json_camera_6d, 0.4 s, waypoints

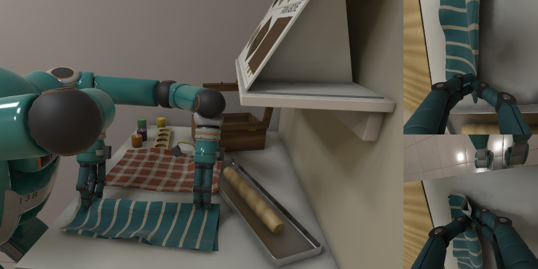R -272 157 675, -6 100 2, 11 -1 99, 0, tips 0 -5 146, 12 6 147, -12 5 148. L 3 161 659, -7 100 -1, 12 2 99, 0, tips 0 8 145, 12 -3 146, -12 -2 146. Base. Camera 1269, 2 -93 -37
{"right": {"position": [-0.272, 0.157, 0.675], "rotation": [-0.992, -0.060, 0.108, 0.109, -0.010, 0.994], "gripper": 0.000, "thumb": [0.000, -0.005, 0.146], "index": [0.012, 0.006, 0.147], "middle": [-0.012, 0.005, 0.148]}, "left": {"position": [0.003, 0.161, 0.659], "rotation": [-0.991, -0.070, 0.117, 0.116, 0.017, 0.993], "gripper": 0.000, "thumb": [0.000, 0.008, 0.145], "index": [0.012, -0.003, 0.146], "middle": [-0.012, -0.002, 0.146]}, "base": [0.000, 0.000, 0.000]}

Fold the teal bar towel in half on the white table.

{"right": {"position": [-0.268, 0.168, 0.712], "rotation": [-0.992, -0.058, 0.109, 0.106, 0.057, 0.993], "gripper": 0.000, "thumb": [0.000, 0.020, 0.131], "index": [0.012, -0.013, 0.138], "middle": [-0.012, -0.015, 0.137]}, "left": {"position": [0.006, 0.174, 0.701], "rotation": [-0.991, -0.070, 0.116, 0.110, 0.079, 0.991], "gripper": 0.000, "thumb": [0.000, -0.013, 0.133], "index": [0.012, 0.015, 0.137], "middle": [-0.012, 0.014, 0.137]}, "base": [0.000, 0.000, 0.000]}
